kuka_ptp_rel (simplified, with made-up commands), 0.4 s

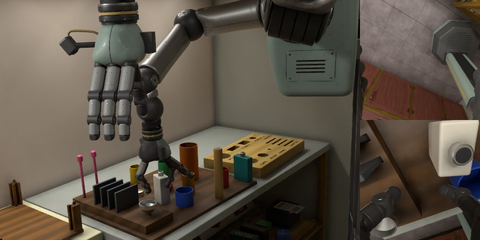R joints 85 20 -117 95 -63 -6 -60, 471 -103 89, -3 -3 -100, -72 -69 4, 45, tips 0 -32 145, 23 102 129, 0 30 146, -23 102 129. L joints 15 127 -8 129 -72 33 -143, 334 450 432, 0 0 -100, 0 -100 0, 126, tips 0 76 145, 23 -74 147, 0 -74 147, -23 -74 147. Torso joints 926. Base. Camera 70 1122 599, 25 -94 -24, -97 -24 -5

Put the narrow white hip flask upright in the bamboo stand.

R: PTP_REL {A1 5.18, A2 5.37, A3 2.02, A4 6.25, A5 -3.74, A6 2.53, A7 0.44}
R: GRIP(44.8)
L: PTP_REL {A1 0.01, A2 0.05, A3 0.12, A4 0.08, A5 -0.01, A6 0.06, A7 0.12}
